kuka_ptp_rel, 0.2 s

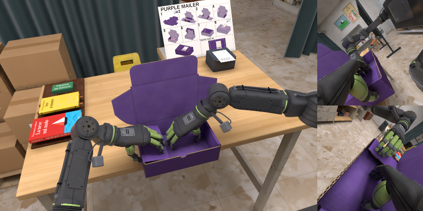R joints 89 10 -83 79 97 -59 -25, 485 117 817, 11 1 -99, 0 100 1, 71, tips 12 3 124, 22 90 125, 4 89 125, -13 89 122, -28 91 109. L joints 60 61 -42 90 128 -87 -64, 436 253 868, 0 -34 -94, 4 94 -34, 63, tips 15 -9 125, 21 -87 126, 4 -88 125, -13 -83 122, -27 -85 109. Torso joints 228. Base. Camera -28 311 1461, 75 -16 -64, -26 -96 -6

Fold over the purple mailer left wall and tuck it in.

R: GRIP(68.8)
L: PTP_REL {A1 0.18, A2 -0.11, A3 -0.12, A4 -0.07, A5 -0.15, A6 -0.17, A7 0.28}
L: GRIP(48.2)
